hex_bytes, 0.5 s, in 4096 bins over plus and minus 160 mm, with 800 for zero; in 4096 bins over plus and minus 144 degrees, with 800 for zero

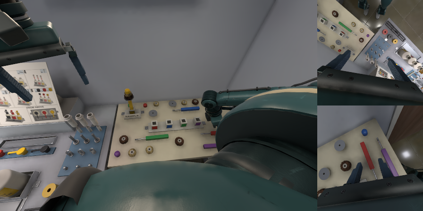R 322 520 339, 51 86 -7, -14 0 -99, 47. L -242 173 223, 0 100 0, -85 0 -52, 110. Base. Head -31 47. Camera 621, 0 73 68, 100 0 0

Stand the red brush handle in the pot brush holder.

7C37E58C583D8017989A5800800800800800800000800800800800800
